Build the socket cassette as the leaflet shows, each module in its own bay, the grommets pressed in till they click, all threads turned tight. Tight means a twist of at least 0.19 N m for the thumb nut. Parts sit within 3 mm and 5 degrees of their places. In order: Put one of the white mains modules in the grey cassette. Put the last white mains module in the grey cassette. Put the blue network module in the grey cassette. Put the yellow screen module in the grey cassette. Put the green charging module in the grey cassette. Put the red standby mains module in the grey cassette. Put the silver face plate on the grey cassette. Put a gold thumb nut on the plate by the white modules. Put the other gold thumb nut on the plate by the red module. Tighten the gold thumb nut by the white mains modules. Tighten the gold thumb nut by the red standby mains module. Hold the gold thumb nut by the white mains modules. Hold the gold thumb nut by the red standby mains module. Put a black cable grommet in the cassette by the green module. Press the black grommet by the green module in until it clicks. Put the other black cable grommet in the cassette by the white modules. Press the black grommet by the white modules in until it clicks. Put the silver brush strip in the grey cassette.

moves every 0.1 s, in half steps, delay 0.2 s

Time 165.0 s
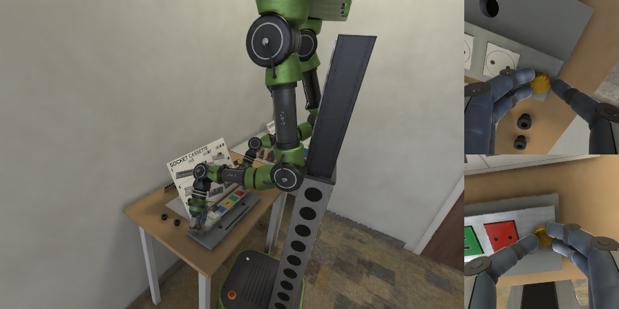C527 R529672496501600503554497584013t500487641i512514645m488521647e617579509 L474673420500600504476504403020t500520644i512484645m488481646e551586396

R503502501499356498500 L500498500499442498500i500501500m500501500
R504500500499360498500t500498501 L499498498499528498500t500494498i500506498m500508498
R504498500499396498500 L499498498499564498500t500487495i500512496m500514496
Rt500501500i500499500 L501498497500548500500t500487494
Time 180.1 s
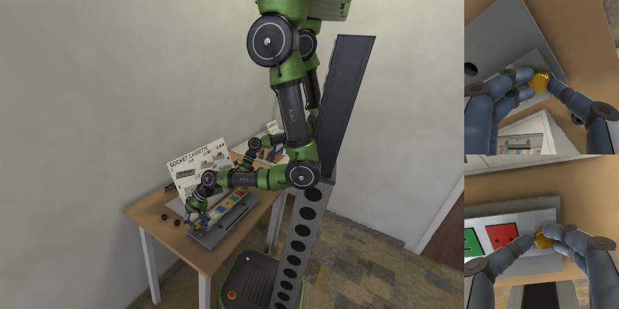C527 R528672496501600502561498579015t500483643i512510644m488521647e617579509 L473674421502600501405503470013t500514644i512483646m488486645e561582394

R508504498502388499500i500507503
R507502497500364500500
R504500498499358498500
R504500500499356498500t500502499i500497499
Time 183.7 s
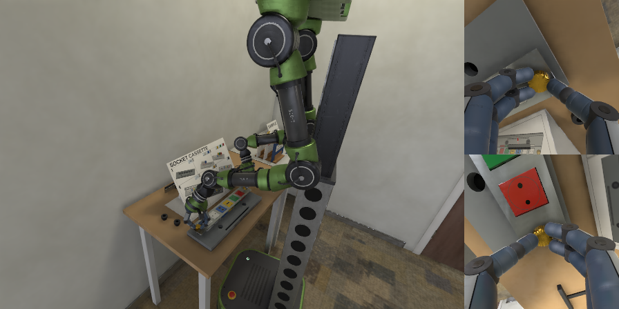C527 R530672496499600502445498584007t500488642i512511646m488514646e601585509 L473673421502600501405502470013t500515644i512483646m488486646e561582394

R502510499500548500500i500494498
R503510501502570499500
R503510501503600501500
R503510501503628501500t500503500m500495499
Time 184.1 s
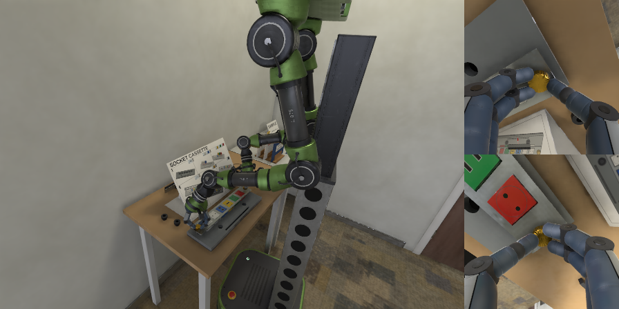C527 R529672496500600502472498596006t500488642i512510645m488514645e605584507 L473673421502600501405502470013t500515644i512483646m488486646e561582394

R504510500502640499500i500497499
R506510499500630500500t500502500i500499500
R506510499500610500500t500500501i500502500m500495499
R508510498501594502500t500498501i500504501m500496499
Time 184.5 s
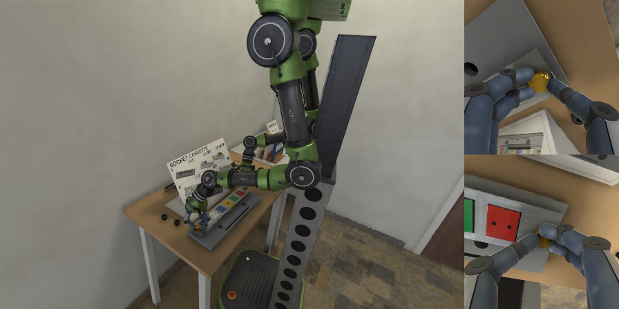C527 R529672496501600503536497593004t500489642i512505644m488516645e613581507 L473673421502600501405502470013t500515644i512483646m488486646e561582394

R507510497499566503500i500506502
R507510497499514503500t500494502i500510503m500498500
R506508495500464500500t500490503i500516504m500502501
R508508494500428500500t500489503i500519504m500504501
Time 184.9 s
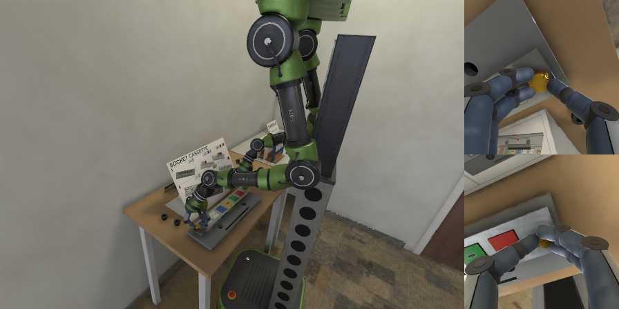C527 R528672497502600501583497556003t500489642i512502642m488517645e619578514 L473673421502600501404502470013t500515644i512483646m488486646e561582394

R507508492500402500500t500490503i500520505m500506502
R508508494500380500500t500495501i500521505m500506502
R500500496498364501500i500511502m500503501
R501498497498358501500i500501500m500501500
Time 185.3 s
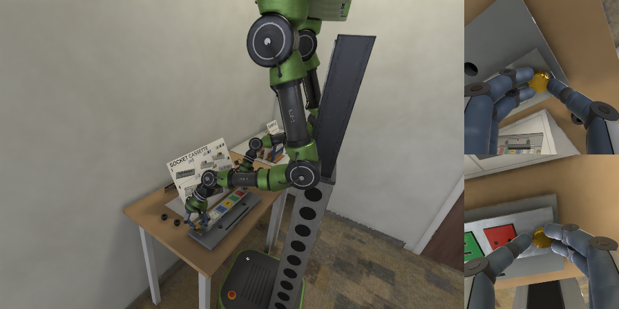C527 R530673496503600502560497580022t500479645i512516645m488520646e617579509 L473674421502600501405502470013t500515644i512483646m488486646e561582394

R502498499497356499500i500497500m500499500
R502500499499356498500t500503500i500495500m500496500
R502500499499356498500t500505500i500494500m500495500
R503500501501362497500t500505500i500494500m500495500
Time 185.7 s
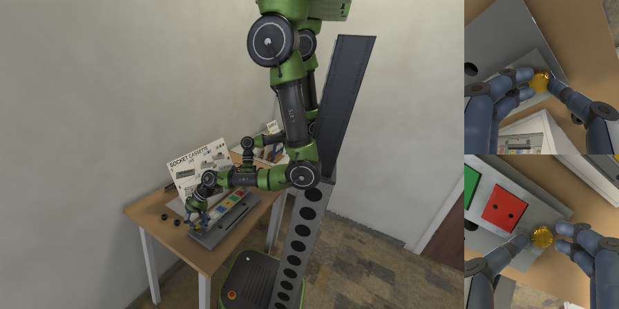C527 R530673496499600503485497599029t500477645i512524647m488522647e607583507 L473673421502600501405502470013t500515644i512483646m488486646e561582394

R502498499501398497500t500501500i500498500m500499500
R500498500501444497500t500504498i500496498m500497498
Rt500511496i500492497m500492497
Rt500517493i500487495m500487495
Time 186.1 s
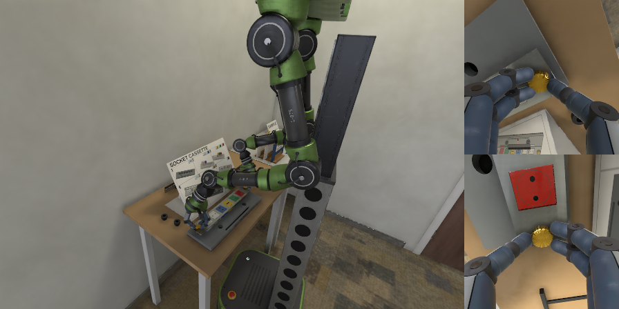C527 R530673496497600501419497559020t500480646i512518647m488518647e598586511 L473673421502600501405502470013t500515644i512483646m488486646e561582394

Rt500515494i500490497m500490497
R499498498500504500500t500517493i500489496m500489496
R499498498500542500500t500516493
R499498498501586502500t500517493i500488496m500488496
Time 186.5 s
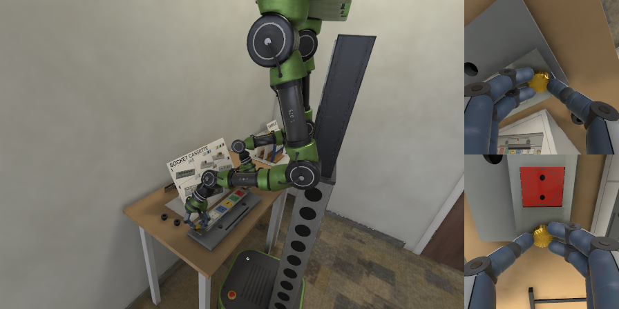C527 R530673496498600501414498552015t500483644i512515646m488515645e597587511 L473673421502600501405502470013t500515644i512483646m488486646e561582394

R496498497501624502500
R502500499500486500500 L502500499500500500500
hold
Ri500492497m500486495
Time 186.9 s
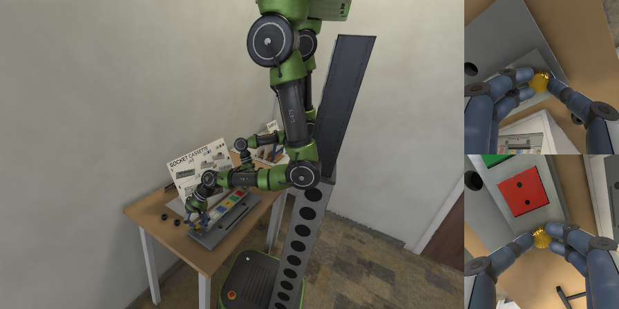C527 R530673496499600503447497585014t500483644i512512645m488516646e601586509 L473673421502600501405502470013t500515644i512483646m488486646e561582394

hold
Ri500490495m500486494
R502500499500500500500
hold
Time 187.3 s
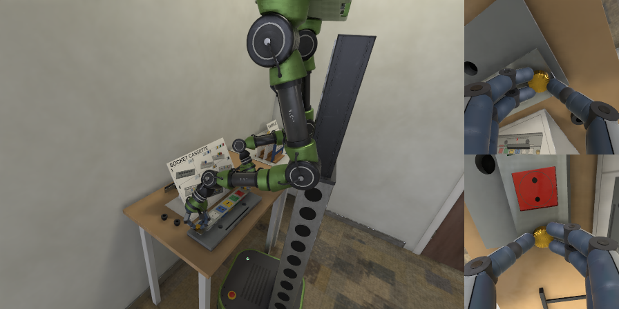C527 R530673496498600501422498563014t500484644i512514646m488515646e598586510 L473674421502600501405502470013t500514644i512483646m488486646e561582394

hold
hold
R500500500500500500500
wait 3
Rt500514495i500491497
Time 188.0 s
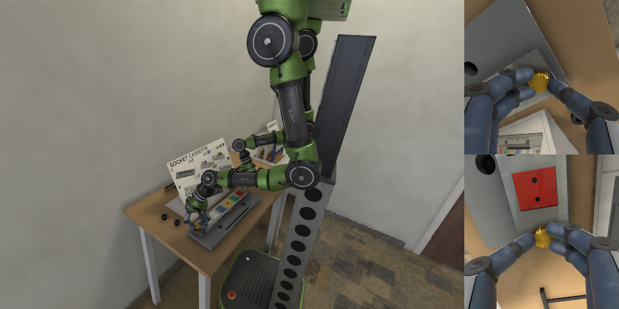C527 R530672496499600501423498564014t500484644i512514645m488516646e598586510 L473674421502600501405502470013t500515644i512483646m488486646e561582394

Rt500507498i500496499m500493498
Rt500499500i500501500m500501500
Rt500498500i500502500m500502500
Rt500498500i500503500m500503500
Rt500498500i500503500m500503500
R502500499
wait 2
R501502502500488500500t500499500i500502500m500501500
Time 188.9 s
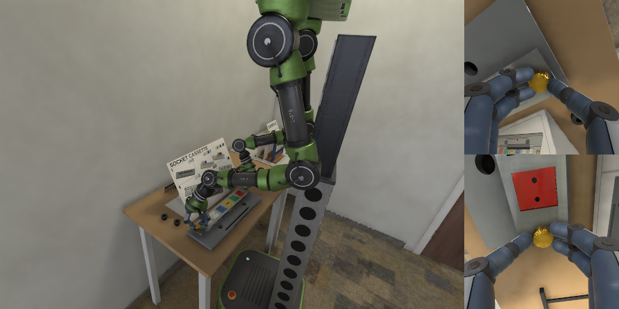C527 R530673496499600501423498563021t500480644i512518645m488520646e598587510 L473674421502600501405502470013t500515644i512483646m488486646e561582394

R500504504503472501500t500498501i500502501m500499500
R500506504503470501500t500502501i500498501m500495500
R499504503501478502500
Rt500501500i500496500
R500500500500498500500t500498500i500495500m500495500
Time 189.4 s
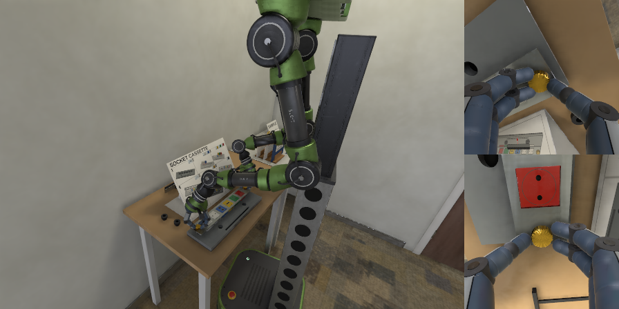C527 R530673496498600502416497554023t500479645i512519646m488519646e597587511 L473674421502600501405502470013t500515644i512483646m488486646e561582394

hold
Rt500507498i500496499m500496499
Rt500520492i500489495m500489495
Rt500530486i500480490m500480490
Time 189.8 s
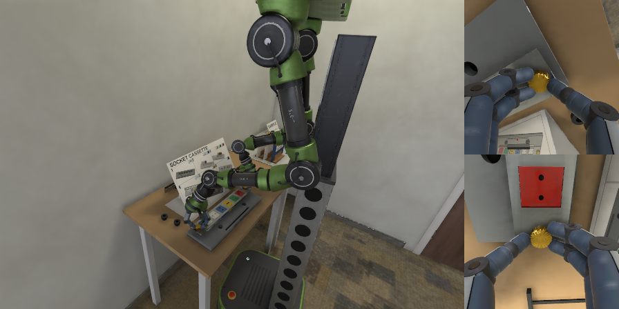C527 R530673496498600502414497551019t500478646i512515647m488514647e596587511 L473674421502600501405502470013t500515644i512483646m488486646e561582394

R500498500500510500500t500530484i500478489m500478489
R500498500500526500500i500477489
R498498501500540500500
R497498499501548502500t500528486
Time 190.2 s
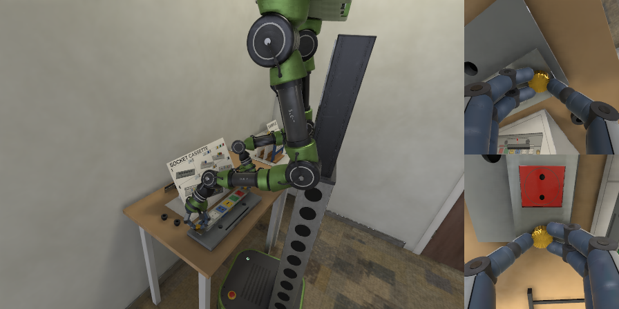C527 R530674496498600502415497552013t500483644i512514646m488512646e596587511 L473674421502600501405502470013t500515644i512483646m488486646e561582394

R497498499501540502500
R498498501500526500500
hold
hold
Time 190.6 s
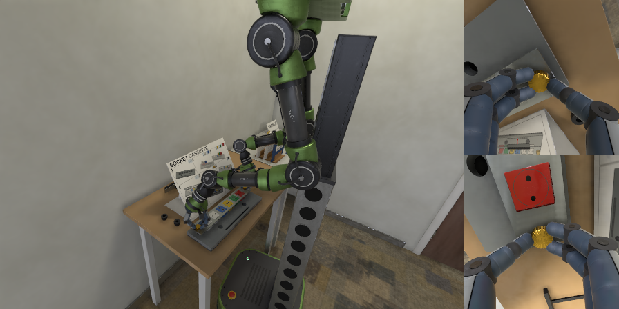C527 R530674496498600503429497570013t500483644i512514646m488512645e599586510 L473674421502600501405502470013t500515644i512483646m488486646e561582394

R500500500500500500500
hold
hold
hold
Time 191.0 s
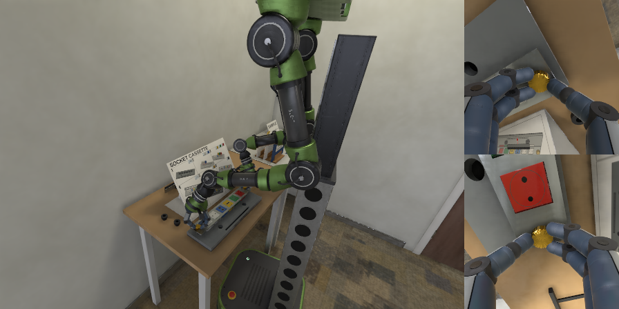C527 R530674496499600502431498573013t500483644i512514646m488512645e599586510 L473674421502600501405502470013t500515644i512483646m488486646e561582394

hold
R500500500500500500500
hold
hold
hold
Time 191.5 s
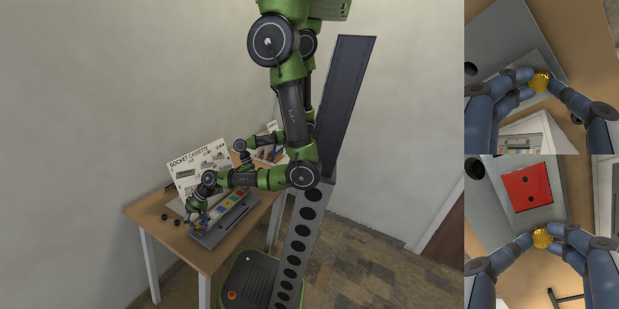C527 R530674496499600502430497572013t500483644i512514646m488512645e599586510 L473674421502600501405502470013t500515644i512483646m488486646e561582394

Rt500519492i500484493m500486494 Lt500484493i500519491m500511495
Rt500505499i500496499m500497499 Lt500496498i500505498m500503499
Rt500499500i500501500m500501500 Lt500501500i500499500m500499500
Rt500498500i500502500m500502500 Lt500502500i500498500m500498500
Rt500497500i500504500m500503500 Lt500503500i500497500m500497500
R502500499t500496500i500507500m500507500 Lt500506500i500495500m500493500
Rt500494500i500508500m500510500 Lt500507500i500495500m500492500
Ri500506500 Li500498500m500493500
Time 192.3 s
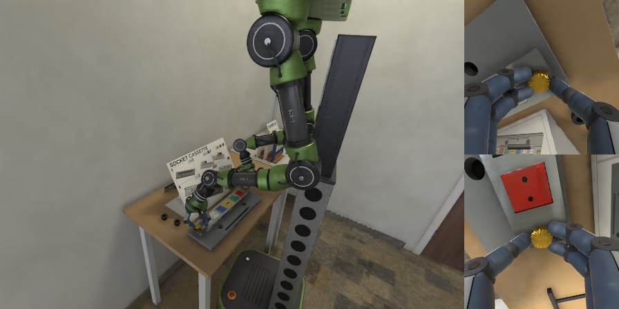C527 R530674496499600502431497572019t500479645i512517646m488514646e599586510 L473674421502600501405502470019t500518645i512480646m488484646e561582394

Rt500499500i500503500m500505500 Lt500503501m500497501
Rm500502501
R500494500500502500500m500500501 L500494500
R498480501500506500500t500500501 L500480500
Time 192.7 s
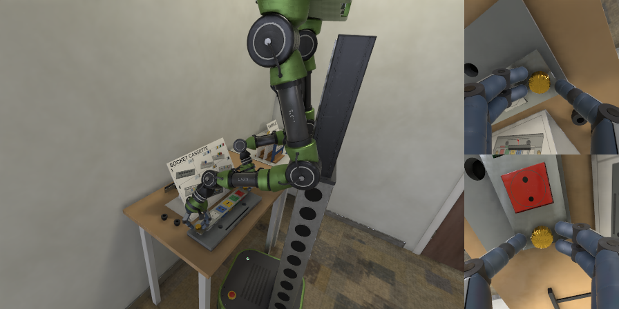C527 R530674496499600502431497572032t500474645i512524646m488524646e599586510 L473674421502600501405502470031t500524645i512476646m488476646e561582394

R494458505501508502500 L496462502500502500500t500506500i500494501m500494500
R487432515501516506500 L489444505501506497500
R476414529501526511500 L474438514501516497500
R462406546499544516500 L448454531502532495500
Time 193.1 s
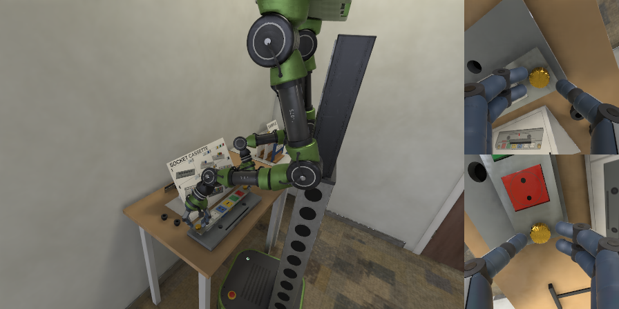C527 R530670497498600503433497574032t500475646i512524646m488524647e600586509 L473670421502600501404502471036t500527646i512474647m488474647e562582394

R450406563499556521500 L424480544500546496500
R442406574498566523500 L403508556500558496500
R437408578498570525500 L397528559500560500500
R435408579497572526500 L405544553502554504500
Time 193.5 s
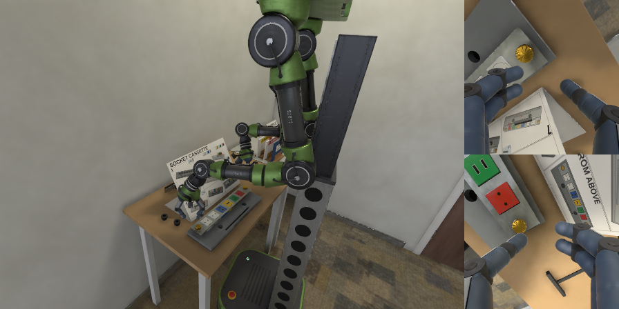C527 R523654505489599503455492589032t500475646i512524646m488524647e604584504 L464663426505600500401505490043t500531645i512471647m488470647e558584397

R436410581497570526500 L426552541501542506500
R438408580494570525500 L456550525502526504500
R438408580492568526500 L481540511502514504500
R439408577490568527500 L495524504
